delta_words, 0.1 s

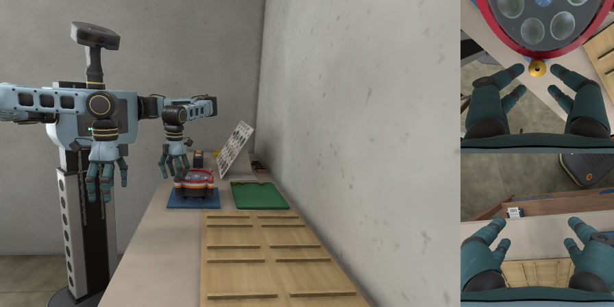R -307 260 633, 2 100 -1, -1 1 100, 87, tips 19 -52 131, 19 52 131, -19 52 131, -19 -52 131. L -190 299 888, 0 100 0, 82 0 -57, 35, tips 18 26 131, 19 -26 131, -19 -25 131, -19 25 131. Base. Camera 422, 1 23 97, 100 -5 0

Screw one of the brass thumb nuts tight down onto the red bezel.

R right 0 open 1t500500500i500500500m500500500r500500500 L right 12 down 1 near 3 ccw 40 close 1t500500500i500500500m500500500r500499500
